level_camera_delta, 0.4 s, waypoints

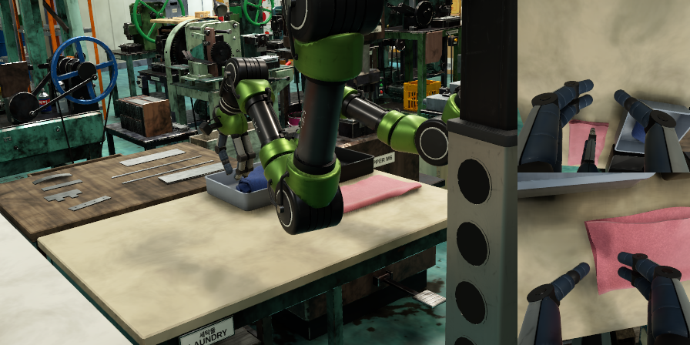R 104 521 1545, 9 99 6, 83 -10 55, 38, tips 0 -28 145, 12 27 146, -12 27 147. L -84 428 1420, 0 100 1, -63 0 78, 28, tips 0 23 145, 12 -22 147, -12 -22 147. Base. Camera 581, -2 29 96, 100 7 0

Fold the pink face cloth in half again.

R503542502500500500501t500500500i500500500m500501500 L500500500500500500501t500500500i500500500m500500500 B500500500
